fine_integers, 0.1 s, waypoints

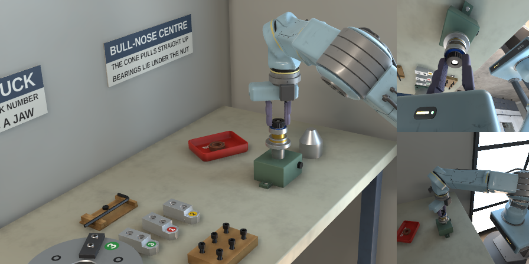R 549 -31 145, 0 0 -100, -78 -62 0, 28. Camera -92 1119 680, 56 -73 -39, -80 -59 -5
54912,-3070,14542,-28273,13660,5,2806

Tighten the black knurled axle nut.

54810,-3591,14613,-29228,11455,-8,4104
